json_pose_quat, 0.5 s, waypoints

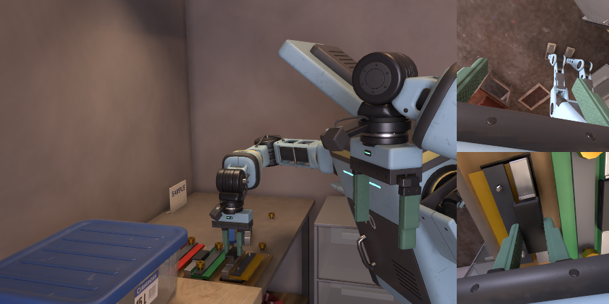R 384 -310 72, 0 0 -100, 85 -53 0, 28. L 311 368 364, 0 1 -100, 0 -100 -1, 110. Base. Camera 653 941 589, -20 -96 -17, -98 21 -3
{"right": {"position": [0.384, -0.310, 0.072], "rotation": [0.002, -0.874, -0.486, -0.001], "gripper": 0.028}, "left": {"position": [0.311, 0.368, 0.364], "rotation": [0.003, -1.000, 0.000, 0.002], "gripper": 0.110}, "base": [0.000, 0.000, 0.000]}

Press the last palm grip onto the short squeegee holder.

{"right": {"position": [0.382, -0.314, 0.059], "rotation": [0.002, -0.872, -0.490, -0.001], "gripper": 0.000}}
